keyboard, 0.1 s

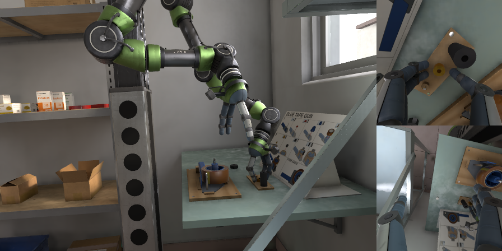R 134 97 695, 0 100 0, -31 0 95, 126, tips 0 -75 146, 12 74 147, -12 74 147. L 264 310 926, 0 100 0, -84 0 -54, 40, tips 0 29 145, 12 -28 146, -12 -28 147. Base. Camera 338, -1 10 100, 100 6 0

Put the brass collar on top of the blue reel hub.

L> x1
